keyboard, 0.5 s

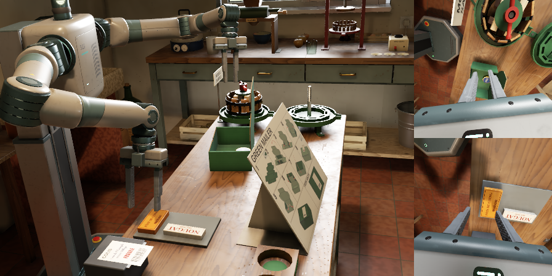R -230 674 1133, -8 97 -24, 95 0 -31, 72. L 60 501 1776, -4 97 -26, 98 9 20, 30. Base. Camera 747, -3 39 92, 100 7 0

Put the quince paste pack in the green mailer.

R> d13 f26 w3
